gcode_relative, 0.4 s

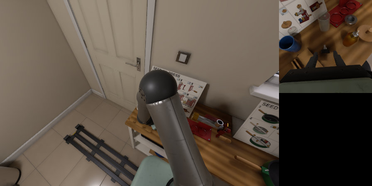R 368 223 861, 46 -39 -79, -65 -76 0, 52. Base. Head 29 49. Camera 1 189 1588, 57 32 -76, 49 -87 0

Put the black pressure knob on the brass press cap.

G91 G1 X10.0 Y-8.7 Z-19.4 A-0.9 B-0.6 C0.0 S52.1
